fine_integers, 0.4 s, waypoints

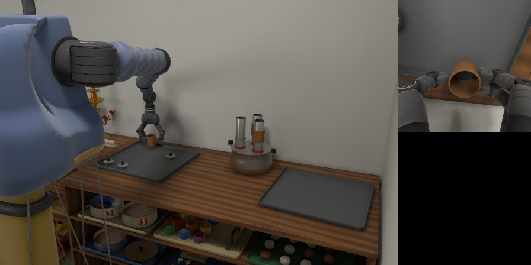R 927 156 49, 1 0 -100, -13 99 0, 48, tips 0 -37 162, 15 33 160, -15 33 160. Base. Camera -838 -1066 823, 84 43 -32, 46 -89 -1
92716,15598,4871,-2057,31265,48,4775,0,-3736,16250,1517,3291,15985,-1517,3287,15979,0,0,0

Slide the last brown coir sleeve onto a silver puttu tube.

91952,3544,15103,579,31351,77,3334,0,-2721,15899,1517,2498,15709,-1517,2491,15690,3,0,3
